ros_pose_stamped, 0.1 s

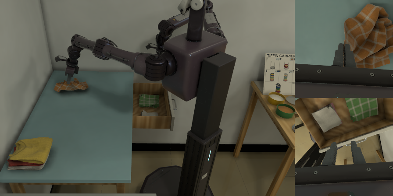R 365 -104 1043, -4 5 -100, 54 -84 -7, 30. L 696 362 973, 16 20 -97, 78 -63 0, 2. Base. Camera -686 975 1868, 60 -56 -57, -66 -75 4
right_pose: {position: {x: 0.3650, y: -0.1037, z: 1.0432}, orientation: {x: -0.959, y: -0.283, z: 0.011, w: 0.031}}
right_gripper: {position: 0.0302}
left_pose: {position: {x: 0.6956, y: 0.3624, z: 0.9729}, orientation: {x: -0.895, y: -0.428, z: -0.117, w: 0.057}}
left_gripper: {position: 0.0020}
base: {forward: 0.0000, left: 0.0000, turn_left: 0.000}

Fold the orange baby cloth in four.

right_pose: {position: {x: 0.3649, y: -0.1035, z: 1.0568}, orientation: {x: -0.959, y: -0.283, z: 0.011, w: 0.031}}
left_pose: {position: {x: 0.6963, y: 0.3627, z: 0.9866}, orientation: {x: -0.894, y: -0.428, z: -0.116, w: 0.058}}
left_gripper: {position: 0.0000}
